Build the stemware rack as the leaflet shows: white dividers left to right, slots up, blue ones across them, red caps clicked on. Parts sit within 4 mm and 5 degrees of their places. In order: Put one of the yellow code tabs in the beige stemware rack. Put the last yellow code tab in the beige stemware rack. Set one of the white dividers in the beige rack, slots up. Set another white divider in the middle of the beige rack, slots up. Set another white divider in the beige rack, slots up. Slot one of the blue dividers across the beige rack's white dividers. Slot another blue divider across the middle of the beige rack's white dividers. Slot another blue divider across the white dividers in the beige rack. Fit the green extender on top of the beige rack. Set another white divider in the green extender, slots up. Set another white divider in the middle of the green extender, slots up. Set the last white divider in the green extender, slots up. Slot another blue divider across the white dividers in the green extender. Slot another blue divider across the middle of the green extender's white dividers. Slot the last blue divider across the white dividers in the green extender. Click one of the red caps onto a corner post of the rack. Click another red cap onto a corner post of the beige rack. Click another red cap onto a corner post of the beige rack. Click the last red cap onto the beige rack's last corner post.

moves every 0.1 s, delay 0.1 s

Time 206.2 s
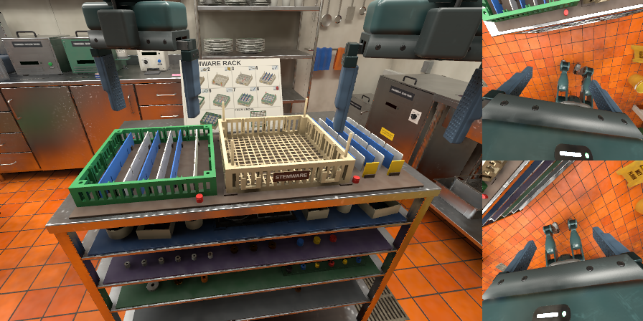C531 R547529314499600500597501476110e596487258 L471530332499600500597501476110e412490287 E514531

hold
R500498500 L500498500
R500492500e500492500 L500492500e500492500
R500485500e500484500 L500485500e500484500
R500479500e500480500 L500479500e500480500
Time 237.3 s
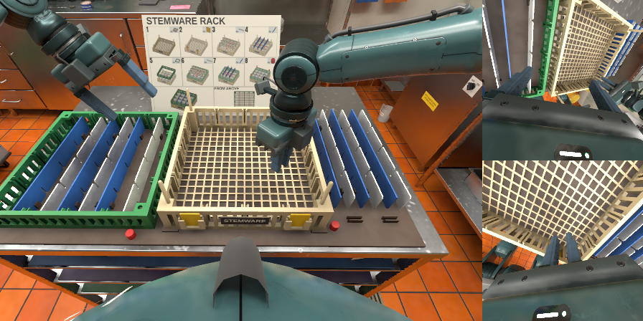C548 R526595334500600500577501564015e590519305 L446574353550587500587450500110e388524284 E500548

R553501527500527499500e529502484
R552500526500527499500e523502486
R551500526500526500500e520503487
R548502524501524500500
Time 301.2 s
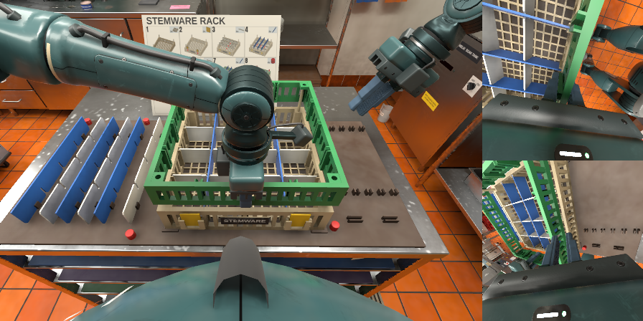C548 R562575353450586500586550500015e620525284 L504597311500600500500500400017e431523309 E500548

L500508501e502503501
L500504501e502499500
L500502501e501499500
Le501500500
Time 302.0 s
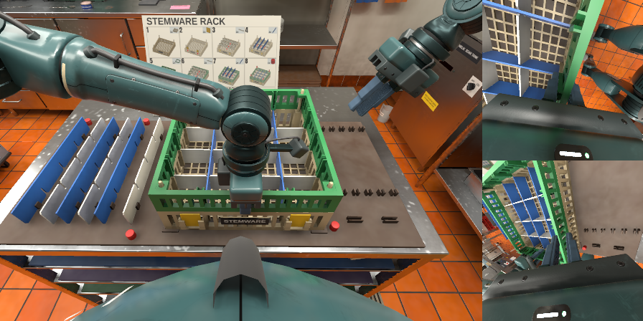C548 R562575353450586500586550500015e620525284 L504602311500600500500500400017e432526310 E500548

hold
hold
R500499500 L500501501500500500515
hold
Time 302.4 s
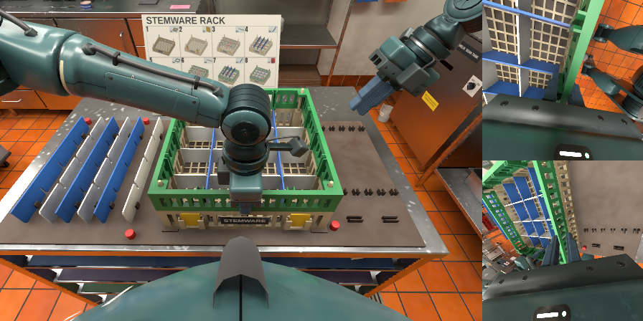C548 R562575353450586500586550500015e620525284 L504602311500600500500500400017e432525310 E500548

hold
hold
hold
hold
hold
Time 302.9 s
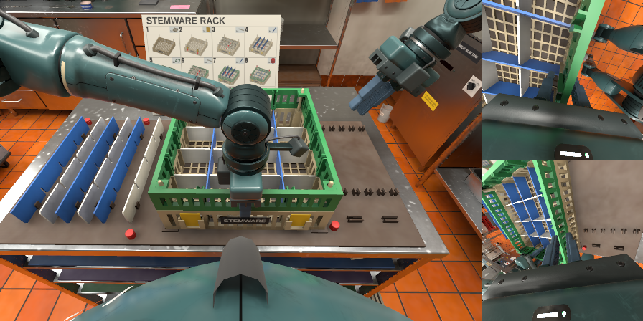C548 R562575353450586500586550500015e620525284 L504602311500600500500500400032e432525310 E500548

L500493500
L500484500
L500470500e497482496
L500459500e496476494
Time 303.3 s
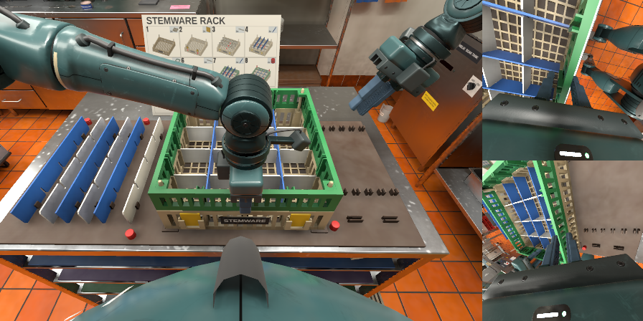C548 R562575353450586500586550500015e620525284 L504597311500600500500500400032e432523309 E500548

L500458500e496479494
L500464500500500500483e497483494
L500474500e498486495
L498484501500499500500
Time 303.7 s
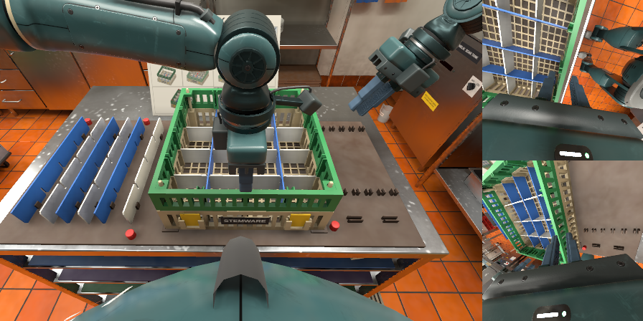C548 R562575353450586500586550500015e620525284 L504580311500600501500501400025e430514307 E500548

L491489505500494500500
L483491509499488500500
L472495514499480500500
L462499519500473500500
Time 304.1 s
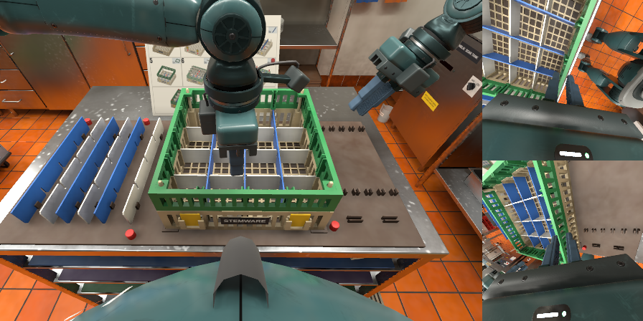C548 R562575353450586500586550500015e620525284 L499575314500600500514500401015e426511305 E500548

L456500521500470501500
L455500522500469501500e466499484
L455500522500468500500e467499482
L455500522500468500500e470502483
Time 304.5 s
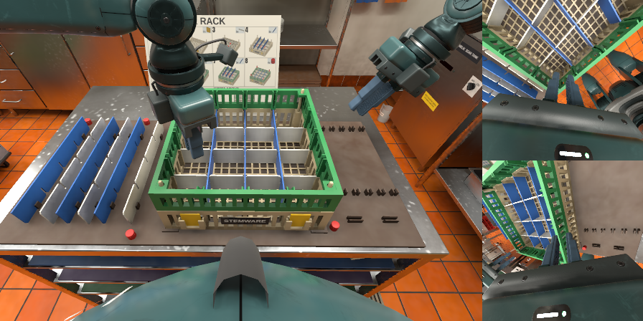C548 R562575353450586500586550500015e620525284 L479575323500600500557500418015e411512299 E500548

L454500522500468501500e474504484
L455501522500468501500e477504484
L455501523500468500500e480504485
L455502522500469500500e482504486
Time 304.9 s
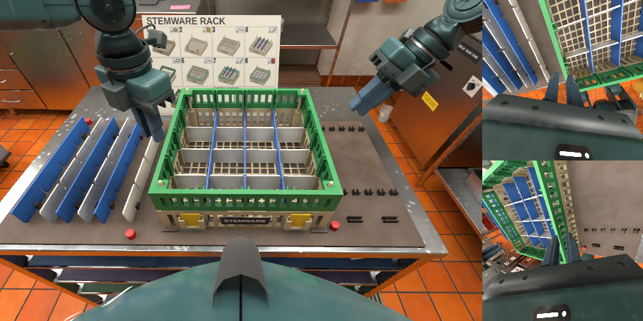C548 R562575353450586500586550500015e620525284 L456575334500600500592500461015e396513289 E500548

L459512520500472500500
L465524517500475501500
L476539512500483501500
L487550507500491500500
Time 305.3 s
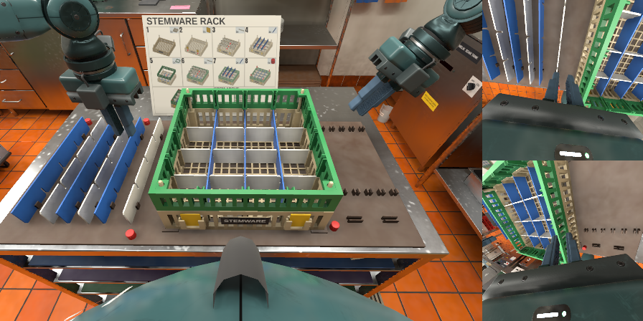C548 R562575353450586500586550500015e620525284 L442583341500600499600500495015e392517286 E500548

L495552503e501517506
L499546501
L501533500
L501520500
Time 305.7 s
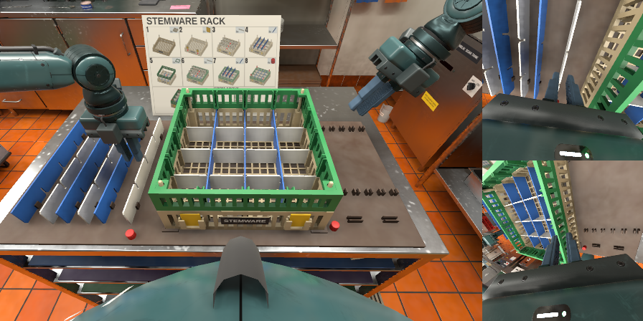C548 R562575353450586500586550500015e620525284 L439604342500600499600500500015e392525289 E500548

L500509500501500500500
hold
hold
hold
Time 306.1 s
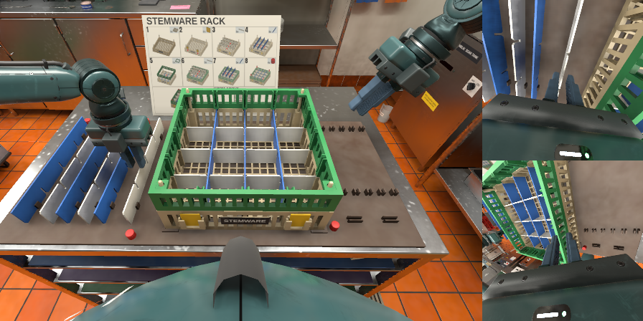C548 R562575353450586500586550500015e620525284 L440608342500600500600500500015e392528290 E500548

L501507500
L501514500
L500517500
L500516500
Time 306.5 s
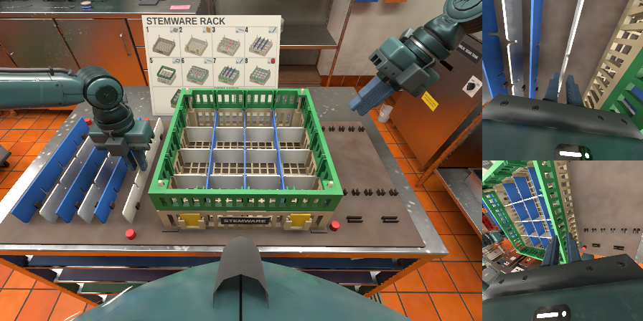C548 R562575353450586500586550500015e620525284 L440613342500600500600500499015e393530291 E500548

L500509500
hold
hold
L500500500500500500485
hold
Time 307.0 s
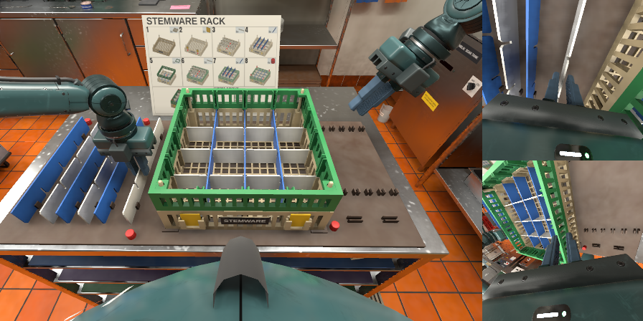C548 R562575353450586500586550500015e620525284 L440615342500600500600500499015e393531291 E500548

hold
hold
hold
hold
L500492500
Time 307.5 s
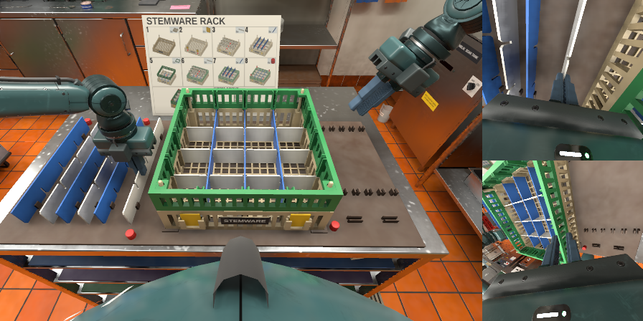C548 R562575353450586500586550500015e620525284 L440615342500600500600500500002e393531291 E500548

L500482500
L500466500e497484495
L500453500e497478493
L501445501500501500500e497478492
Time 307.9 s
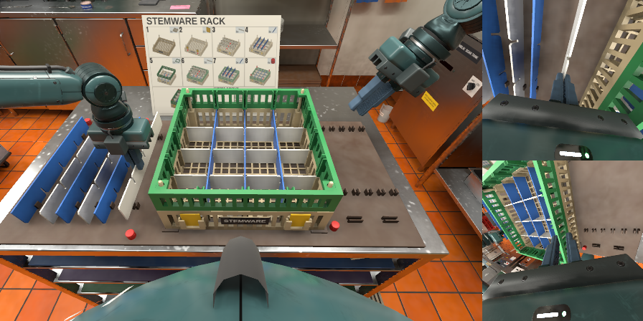C548 R562575353450586500586550500015e620525284 L440607342500600500600500500002e392528289 E500548

L503442502500503500500e501479495
L511444506500509500500e508479501
L520450511500517500500e518480510
L530466517500525501500e528485519
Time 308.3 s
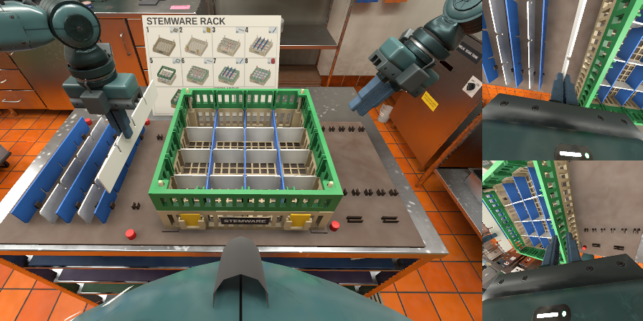C548 R563575353450586500586550500015e620525284 L442582343500600500600500493002e393518287 E500548

L537481522500530501500
L541493523500533500500
L541498523500534499500
L540501523501534500500
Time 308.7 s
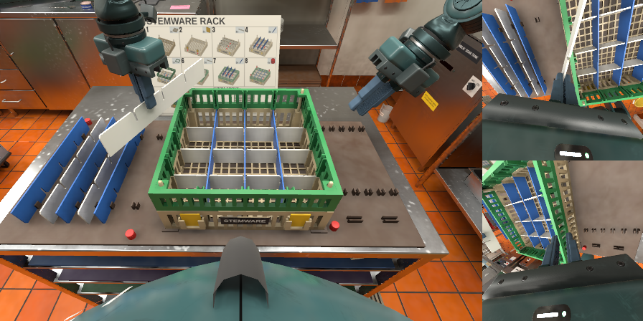C548 R562575353450586500586550500015e620525284 L459572354500600499584500445002e411515300 E500548

L541501523501534500500e543504519
L541500524501534500500e546503516
L540500524501533500500
L539501523501533500500
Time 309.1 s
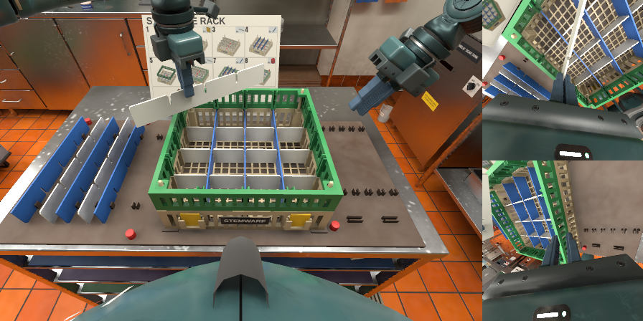C548 R562575353450586500586550500015e620525284 L477572364499600500545500411002e432517308 E500548

L537502522501531499500
L529504517501524499500
L520506512501517499500
L510511507501509497500
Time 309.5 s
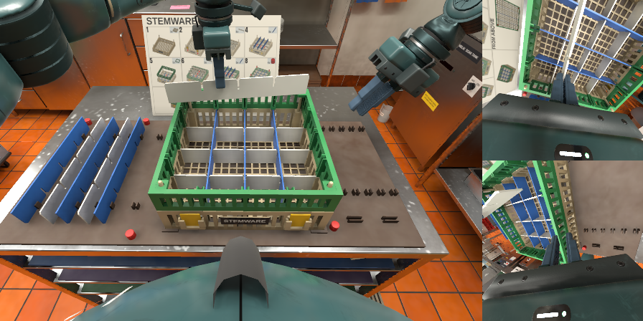C548 R562575353450586500586550500015e620525284 L491572372500600500508500400002e448522310 E500548

L503514503501503496500
L499510501
L499503500
hold
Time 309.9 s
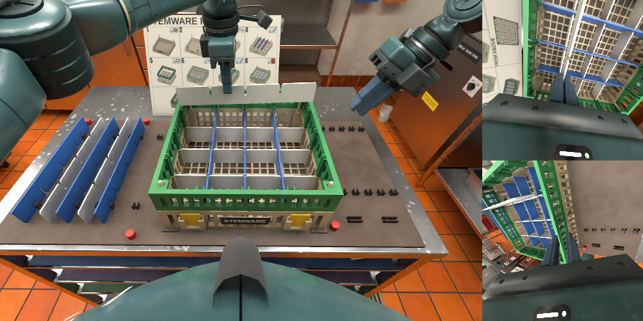C548 R563575353450586500586550500015e620525284 L494577374504600500499500400002e450525311 E500548

hold
L500503500
L500506500
L500507500
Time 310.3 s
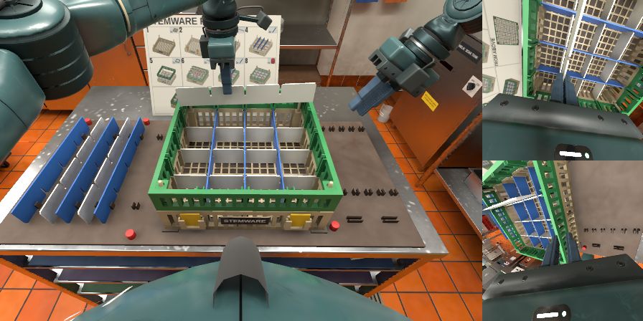C548 R562575353450586500586550500015e620525284 L494578374504600501499501400002e450525311 E500548

L499506500
L499505500
L499504500
L499503500500500501500
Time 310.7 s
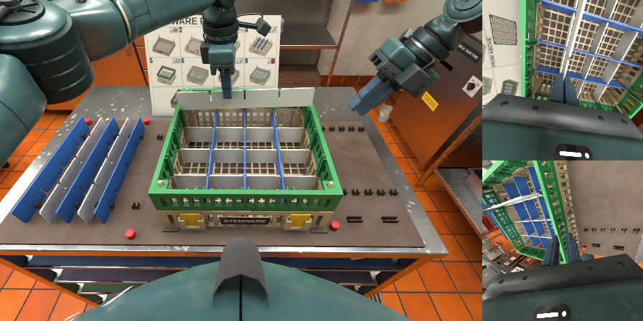C548 R562575353450586500586550500015e620525284 L493581374504600500499500400002e449527311 E500548

L500504500500500502500
L501507500500500502500
L501510500500500502500
L501513500500500502500
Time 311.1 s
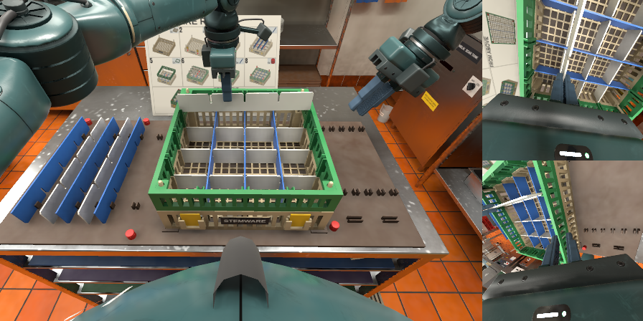C548 R562575353450586500586550500015e620525284 L493583374502600500499500400002e450528311 E500548

L501516500e504505501
L500517500e501505501
L500515500
L500511500
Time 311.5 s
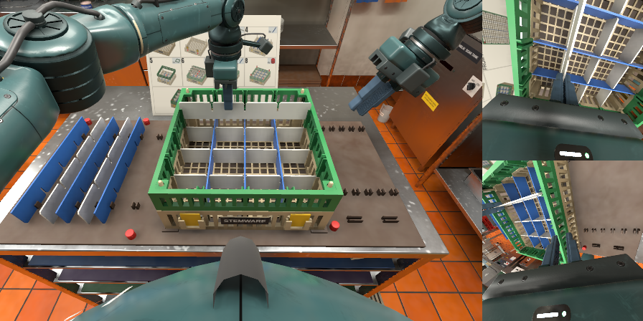C548 R562575353450586500586550500015e620525284 L494589374500600500499500400002e452530311 E500548

L500507500
L500503500
hold
hold
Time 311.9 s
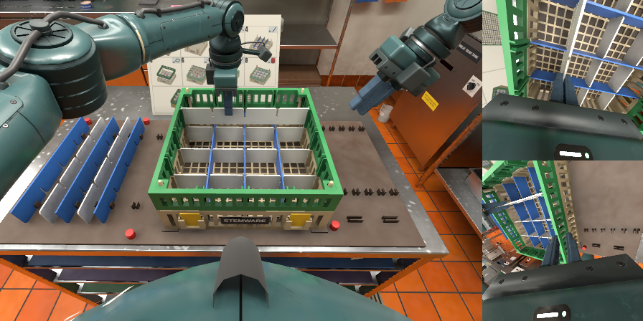C548 R562574353450586500586550500015e620525284 L494593374500600500499500400002e452532312 E500548

L500500500500500500513
hold
hold
hold
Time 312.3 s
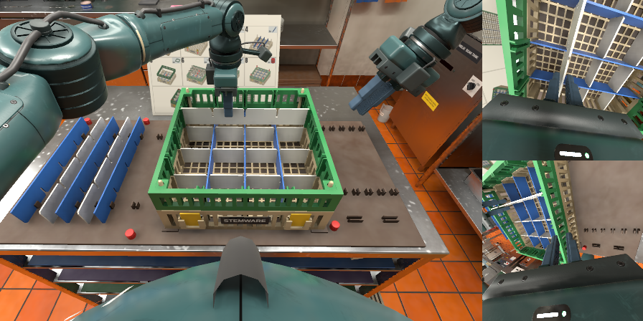C548 R562574353450586500586550500015e620525284 L494593374500600500499500400015e452532312 E500548

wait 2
L500493500
L499485500500499500500
L494476497500496500500
L486472494500492500500
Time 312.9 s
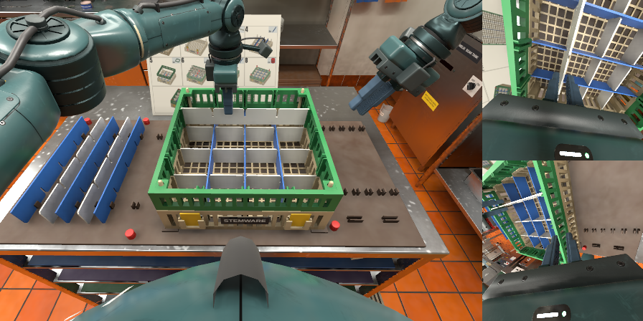C548 R562574353450586500586550500015e620525284 L493589374500600500500500400015e451531311 E500548

L471480490500484500500
L459492484500477500500e448484495
L452500481500473500500e443487490
L448504479499470500500e444493486
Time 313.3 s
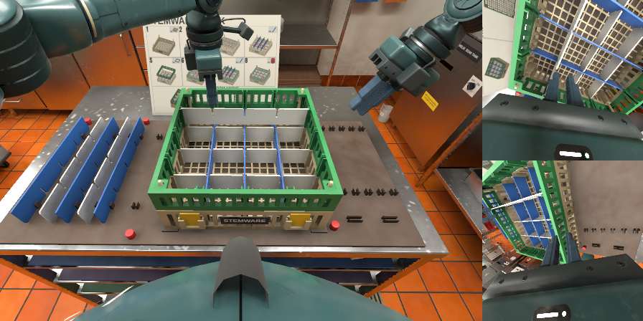C548 R562575353450586500586550500015e620525284 L482582369499600501523501403015e435523310 E500548

L447506479499469500500e447496482
L447505480499469500500e451497479
L447505479499470500500e454498476
L448505479499470500500e457498473
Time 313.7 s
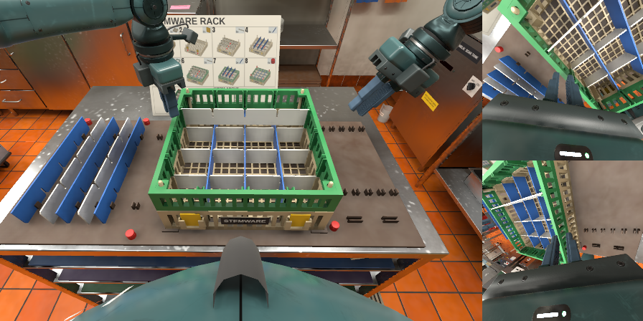C548 R562575353450586500586550500015e620525284 L459584360499600501564501423015e411521302 E500548

L448505479499470500500e460500471
L447505480500470500500e463502470
L447506480500470500500e466505469
L450508480499471500500e470506469
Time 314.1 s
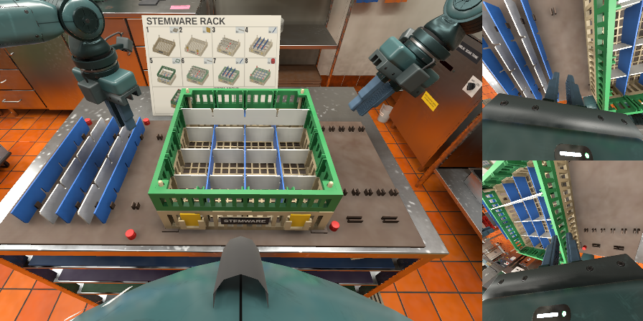C548 R562575353450586500586550500015e620525284 L436586350500600501592500461015e393521289 E500548

L459517483499476500500e478509476
L471527488499482500500e486510484
L484537494500490500500
L494541499
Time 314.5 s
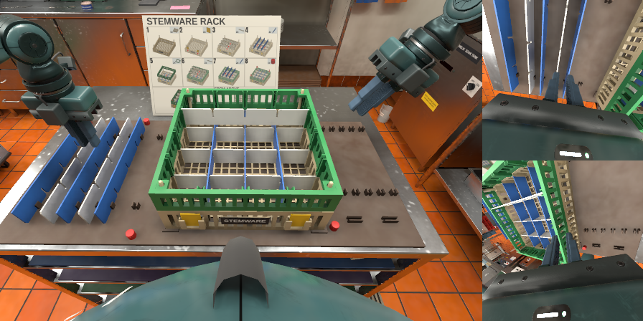C548 R563575353450586500586550500015e620525284 L417595342500600500600500499015e382526277 E500548

L499533500
L500520500
L500509500
hold
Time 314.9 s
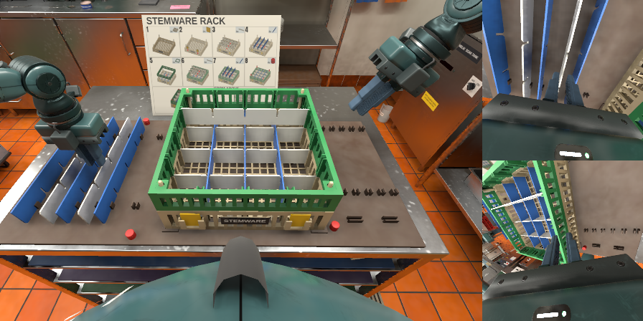C548 R562575353450586500586550500015e620525284 L416607342500600500600500500015e382530278 E500548

hold
L501506500
L501514500
L500517500
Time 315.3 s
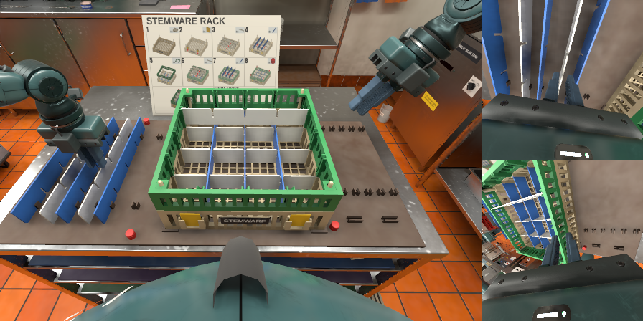C548 R562575353450586500586550500015e620525284 L416610342500600500600500499015e383531279 E500548

L500516500
L500510500
hold
hold
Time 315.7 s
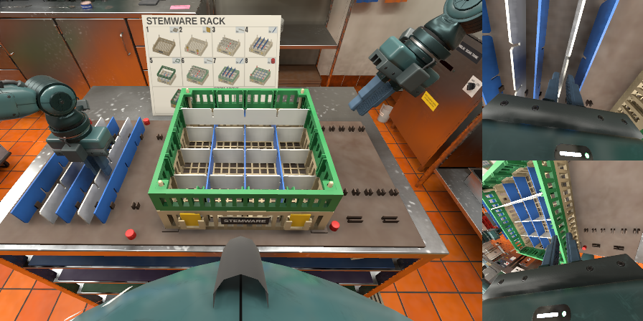C548 R562575353450586500586550500015e620525284 L416615342500600500600500499015e383533280 E500548

L500499500500500500485
hold
hold
hold
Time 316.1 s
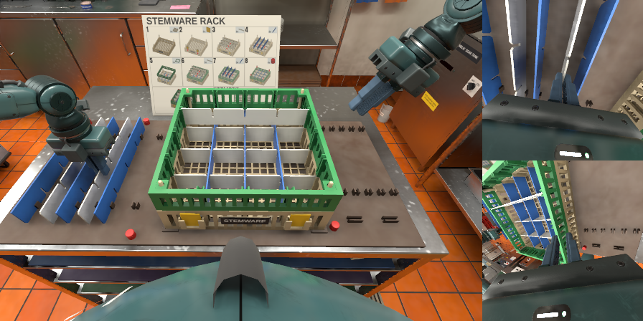C548 R562575353450586500586550500015e620525284 L416615342500600500600500499003e383533280 E500548

hold
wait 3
L500493500
L500483500
L500468500e497486494
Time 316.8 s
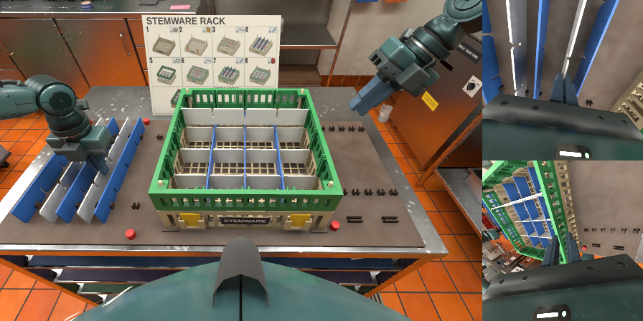C548 R562575353450586500586550500015e620525284 L416613342500600500600500499002e383532279 E500548

L501455500e498481494
L506447501499503500500
L512445502499507500500
L523448503500513501500
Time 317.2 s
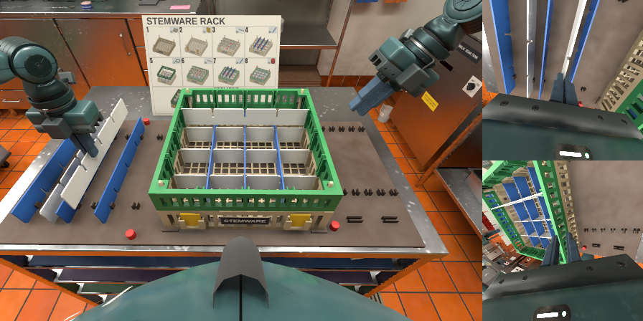C548 R562575353450586500586550500015e620525284 L417596342500600500600500498002e382526277 E500548

L533454504500519501500
L543465505500525500500e521481519
L551476507500529500500e526483523
L555486508500532500500e530488526
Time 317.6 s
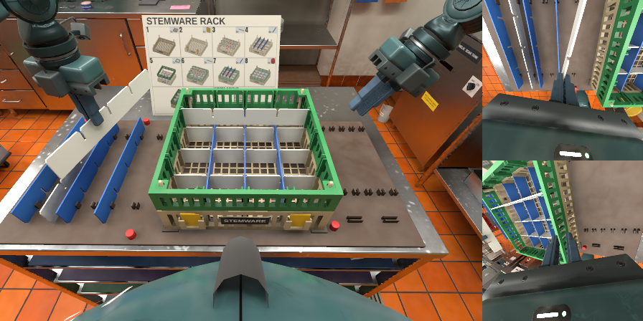C548 R562575353450586500586550500015e620525284 L431576344500600500595500470002e388518283 E500548

L556494508500533500500
L557499507500532499500
L557500507500532499500
L556500508501533500500e540499523
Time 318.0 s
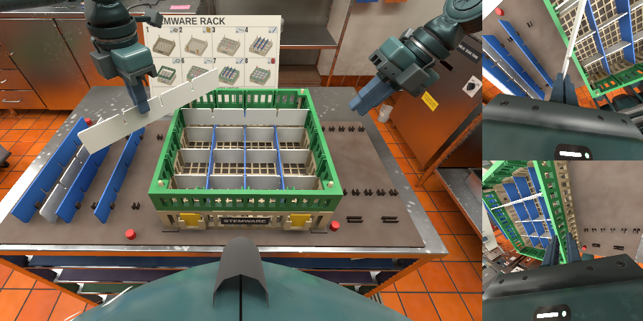C548 R562575353450586500586550500015e620525284 L459572348500600499565500424002e407515298 E500548

L556500508501533500500e543500521
L555500507500531499500e544502518
L551501506500529499500e543503515
L540503505501523499500
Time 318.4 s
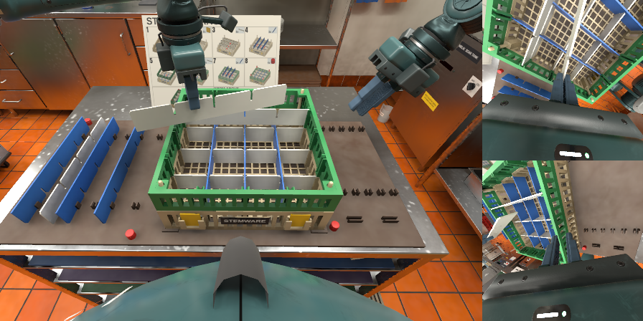C548 R562575353450586500586550500015e620525284 L481572351499600500526500403002e422515305 E500548

L527506504501516498500
L513512502501508497500
L503514501501502496500
L499509500
